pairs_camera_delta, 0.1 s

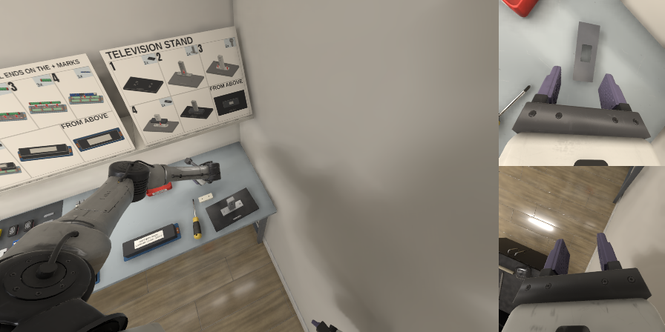R 185 488 554, -47 19 86, 57 -68 46, 48. L -244 50 981, -49 14 86, 60 -67 44, 63. Base. Head 40 56. Camera 913, 0 -56 -83

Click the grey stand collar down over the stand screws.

R: position x=+0 y=+0 z=+0 rotation rx=+0.0 ry=-0.1 rz=+0.0 | L: position x=+2 y=-2 z=+4 rotation rx=+0.2 ry=+0.0 rz=+1.2 | base forward=+0 left=+0 turn_left=+0.0 | head pan=-0.1 tilt=+0.0
